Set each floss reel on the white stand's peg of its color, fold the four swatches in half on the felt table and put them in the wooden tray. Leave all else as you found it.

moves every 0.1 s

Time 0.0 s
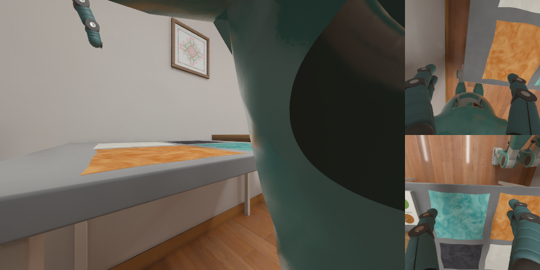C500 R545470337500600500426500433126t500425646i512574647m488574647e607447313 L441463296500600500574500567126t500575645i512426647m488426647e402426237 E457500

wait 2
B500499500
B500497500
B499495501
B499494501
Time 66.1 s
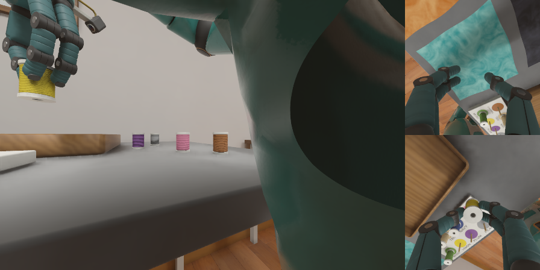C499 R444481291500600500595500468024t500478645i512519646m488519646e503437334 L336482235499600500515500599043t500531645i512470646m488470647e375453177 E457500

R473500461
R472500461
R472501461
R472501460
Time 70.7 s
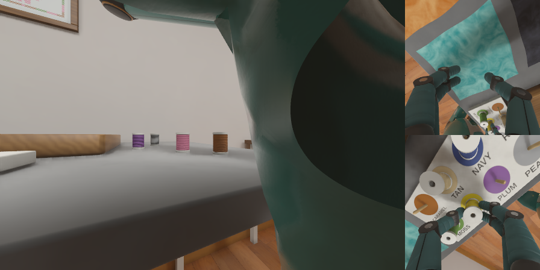C499 R415497249500600500595500468024t500478645i512519646m488519646e469443300 L336482235499600500515500599043t500531645i512470646m488470647e375453177 E457500

hold
Rt500505499i500496499m500497500
Rt500499500i500499500m500499500
Rt500498500i500502500m500501500
Rt500498500i500503500m500503500
Rt500497500i500504500m500504500
Rt500494500i500508500m500508500
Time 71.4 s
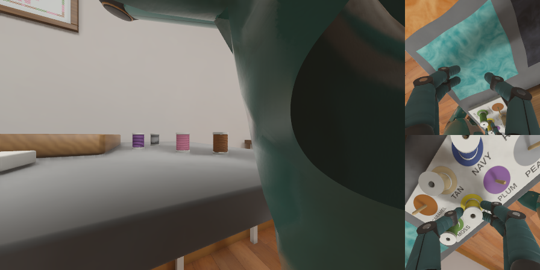C499 R415498249500600500595500468031t500475645i512523647m488523647e469443300 L336482235500600500515500599043t500531645i512470646m488470647e375453177 E457500

Rt500495500
hold
hold
Rm500501500
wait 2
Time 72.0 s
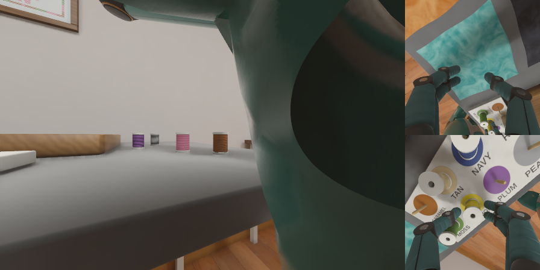C499 R415498249500600500595500468041t500470645i512529647m488528647e469443300 L336482235500600500515500599043t500531645i512470646m488470647e375453177 E457500

R499494500t500494500i500505500m500506500
R499486500
R500479500
R501474502m500502500
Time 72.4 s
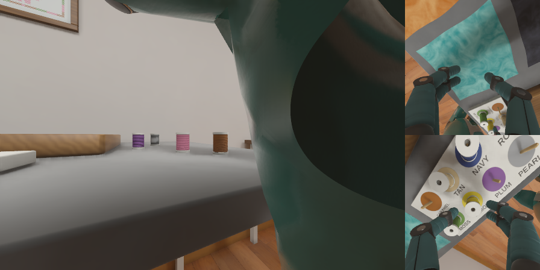C499 R415492249500600500595500468051t500465645i512533647m488533647e469440299 L336482235500600500515500599043t500531645i512470646m488470647e375453177 E457500

R505473513
R510477525i500501500
R515487536e520492529
R518497543e524495535
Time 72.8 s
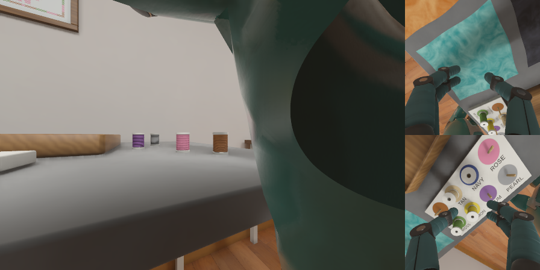C499 R420483261500600500595500468052t500465645i512534647m488534647e475436306 L336482235500600500515500599043t500531645i512470646m488470647e375453177 E457500

R519501547e526501538
R519501546
R520502546
R519502546
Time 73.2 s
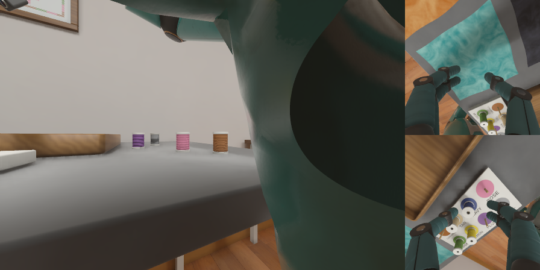C499 R427483279500600500595500468052t500465645i512534647m488534647e487437322 L336482235500600500515500599043t500531645i512470646m488470647e375453177 E457500

R519502546
R519501546
R519501546
R519502546
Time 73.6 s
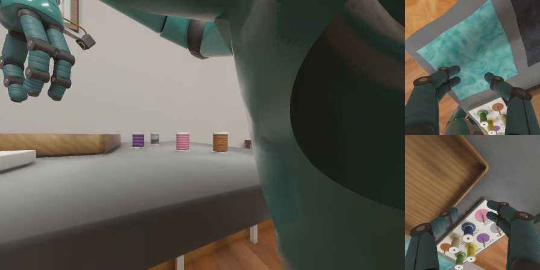C499 R437484301500600500595500468052t500465645i512534647m488534647e500440334 L336482235500600500515500599043t500531645i512470646m488470647e375453177 E457500

R519502546
R519501546e531505516
R519501546e529504513
R519502546e528506512
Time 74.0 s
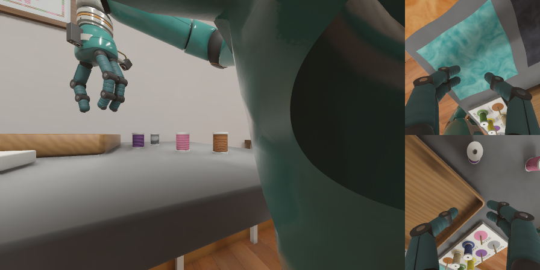C499 R445485322500600500595500468052t500465645i512534647m488534647e514443342 L336482235500600500515500599043t500531645i512470646m488470647e375453177 E457500

R518502544e526506510
R517501541
R514502535
R511504528
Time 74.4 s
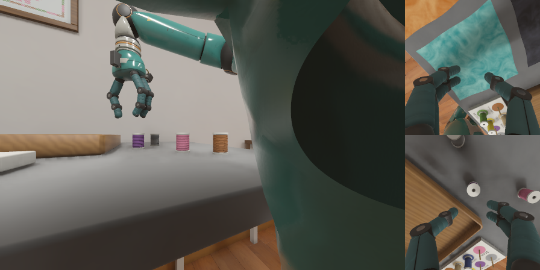C499 R452486338500600500595500468052t500465645i512534647m488534647e524446345 L336482235500600500515500599043t500531645i512470646m488470647e375453177 E457500

R507507519
R505509510
R502506504
hold
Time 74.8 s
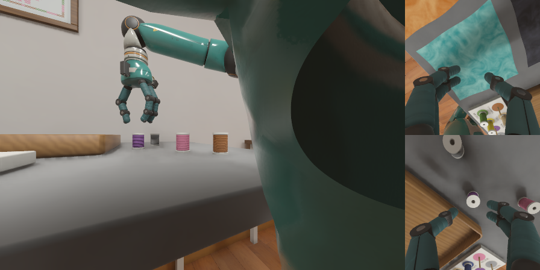C499 R454489342500600500595500468052t500465645i512534647m488534647e526448346 L336482235500600500515500599043t500531645i512470646m488470647e375453177 E457500

hold
hold
R500503500t500501500i500499500m500499500
R500506500t500504500i500497500m500497500
R501510501t500503500
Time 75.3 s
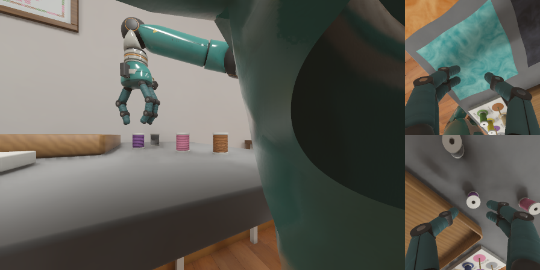C499 R454490342500600500595500468050t500466645i512533647m488533647e527448347 L336482235500600500515500599043t500531645i512470646m488470647e375453177 E457500

R501512502
R501515501t500507499i500494499m500494499
R500517501t500502500i500498500m500498500
R500516501t500506499i500495499m500495499
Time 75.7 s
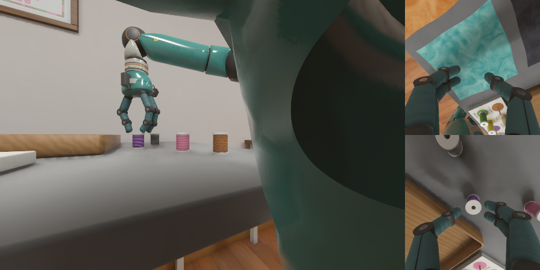C499 R454497343500600500595500468041t500471645i512529646m488529646e527451348 L336482235500600500515500599043t500531645i512470646m488470647e375453177 E457500

R500514500t500498501i500501501m500501501
R500511500
R500507500
R500504500i500501500m500501500
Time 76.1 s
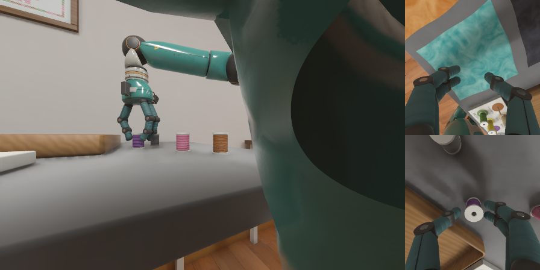C499 R454501343500600500595500468042t500470646i512529647m488529647e528453348 L336482235500600500515500599043t500531645i512470646m488470647e375453177 E457500

hold
hold
hold
Rt500506500i500494500m500494500
hold
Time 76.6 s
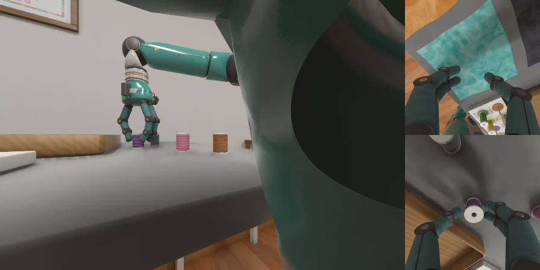C499 R454502343500600500595500468038t500472646i512527647m488527647e528453348 L336482235500600500515500599043t500531645i512470646m488470647e375453177 E457500

Rt500506500i500494500
Rt500506500i500494500m500494500
Rt500506500i500494500m500494500
Rt500506500i500494500m500494500
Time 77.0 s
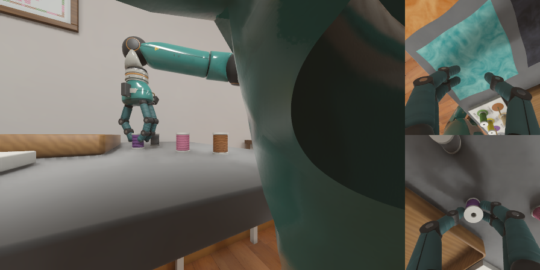C499 R454502343500600500595500468026t500478646i512521647m488521647e528453348 L336482235500600500515500599043t500531645i512470646m488470647e375453177 E457500

Rt500501500i500499500m500494500
Rt500505498i500496498m500497498
R500500500t500509496i500493497m500494497
Rt500511496i500492497m500494497
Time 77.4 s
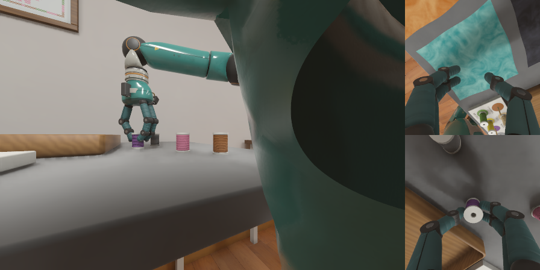C499 R454502343500600500595500468024t500479645i512520647m488520646e528453348 L336482235500600500515500599043t500531645i512470646m488470647e375453177 E457500

Rt500509497i500494498
hold
hold
R500494500i500493498
R500487500
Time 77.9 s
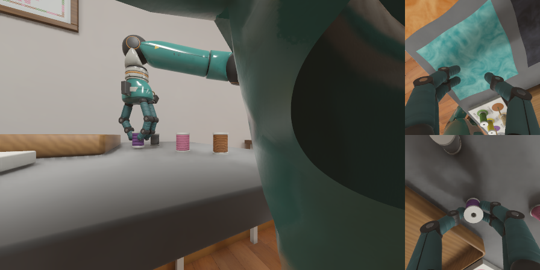C499 R454500343500600500595500468023t500480645i512520647m488520646e528453348 L336482235500600500515500599043t500531645i512470646m488470647e375453177 E457500

R500480500
R500474500e499488496
R499466498e496484494
R498463494e494483493
